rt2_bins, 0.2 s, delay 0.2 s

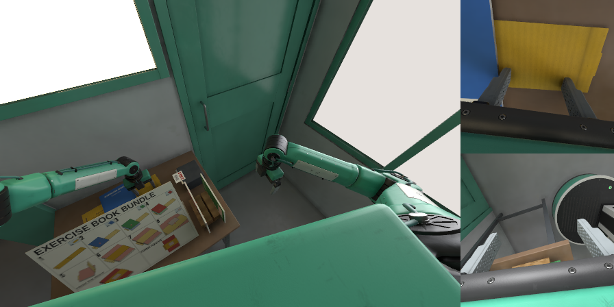R 430 -254 179, 0 0 -100, -98 -17 0, 110. L 617 316 15, -1 2 -100, 32 -95 -2, 73. Base. Head -15 50. Camera 129 -20 787, 61 -16 -77, -25 -97 0

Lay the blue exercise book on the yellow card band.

0 128 128 128 128 128 128 0 127 133 128 128 129 128 27 128 128 128 128 128
